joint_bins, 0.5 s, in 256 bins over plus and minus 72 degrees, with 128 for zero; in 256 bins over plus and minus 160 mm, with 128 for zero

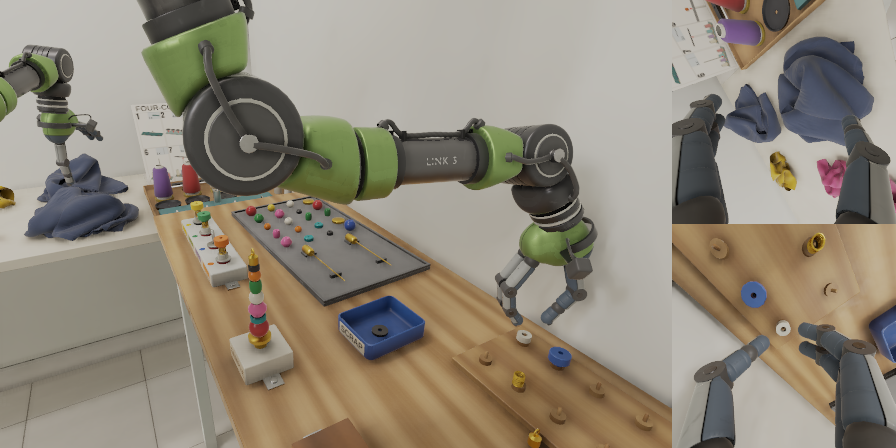R joints 47 12 76 -14 -56 -155, 407 -602 66, -4 8 -100, -38 92 9, 31, tips 0 -25 146, 12 24 146, -12 24 146. L joints 28 8 94 -6 -108 -8, 520 466 149, 49 27 -83, -80 -25 -55, 126, tips 0 75 145, 12 -74 147, -12 -74 147. Torso joints 812. Base. Camera -157 -542 419, 84 37 -40, 41 -91 1

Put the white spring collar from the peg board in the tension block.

128 129 122 127 133 130 46 128 132 127 128 125 128 128 125 127 128 128 128 128 128 128 255 128 128 128 128 128 128 128 128 128 128 128 128 128
